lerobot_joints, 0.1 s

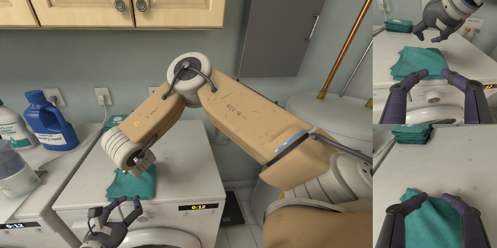R joints 113 8 -128 106 -75 -31 -47, 524 -237 69, 68 -29 -68, -52 -84 -16, 26, tips 0 -22 146, 0 21 147. L joints 20 3 -56 109 -4 -45 118, 397 -128 65, 59 -75 -31, -74 -65 16, 23, tips 0 20 146, 0 -20 147. Torso joints 456. Base. Head -45 31. Camera 89 -64 498, 60 -60 -52, -70 -71 0
{"right_j1.pos": 113.0, "right_j2.pos": 8.5, "right_j3.pos": -127.8, "right_j4.pos": 105.5, "right_j5.pos": -74.7, "right_j6.pos": -30.6, "right_j7.pos": -46.6, "right_grip.pos": 21, "right_thumb_x.pos": 0.0, "right_thumb_y.pos": -21.7, "right_thumb_z.pos": 146.3, "right_index_x.pos": 0.0, "right_index_y.pos": 21.0, "right_index_z.pos": 146.9, "left_j1.pos": 19.9, "left_j2.pos": 2.7, "left_j3.pos": -55.6, "left_j4.pos": 108.7, "left_j5.pos": -3.8, "left_j6.pos": -44.6, "left_j7.pos": 118.4, "left_grip.pos": 19, "left_thumb_x.pos": 0.0, "left_thumb_y.pos": 20.3, "left_thumb_z.pos": 145.6, "left_index_x.pos": 0.0, "left_index_y.pos": -19.6, "left_index_z.pos": 146.6, "t1.pos": 456.4, "forward.pos": 0.0, "left.pos": 0.0, "turn_left.pos": 0.0, "pan.pos": -44.7, "tilt.pos": 31.5}

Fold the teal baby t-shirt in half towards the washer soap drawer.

{"right_j1.pos": 113.5, "right_j2.pos": 11.6, "right_j3.pos": -128.3, "right_j4.pos": 109.9, "right_j5.pos": -73.4, "right_j6.pos": -33.3, "right_j7.pos": -46.6, "right_grip.pos": 21, "right_thumb_x.pos": 0.0, "right_thumb_y.pos": -21.8, "right_thumb_z.pos": 146.3, "right_index_x.pos": 0.0, "right_index_y.pos": 20.5, "right_index_z.pos": 146.8, "left_j1.pos": 23.5, "left_j2.pos": 1.6, "left_j3.pos": -60.0, "left_j4.pos": 107.8, "left_j5.pos": -1.5, "left_j6.pos": -48.8, "left_j7.pos": 113.8, "left_grip.pos": 19, "left_thumb_x.pos": 0.0, "left_thumb_y.pos": 20.6, "left_thumb_z.pos": 145.6, "left_index_x.pos": 0.0, "left_index_y.pos": -19.8, "left_index_z.pos": 146.5, "t1.pos": 457.1, "forward.pos": 0.2, "left.pos": 0.1, "turn_left.pos": 0.0, "pan.pos": -44.7, "tilt.pos": 31.5}
